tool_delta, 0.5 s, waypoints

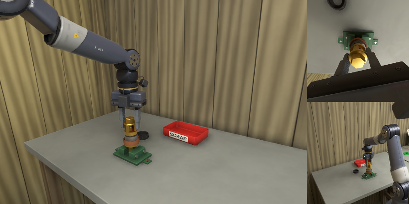R -89 252 623, -1 100 -1, 94 1 -33, 44. Base. Camera 374, -1 27 96, 100 3 0

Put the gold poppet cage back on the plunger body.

R500500500499500510494 B500500500
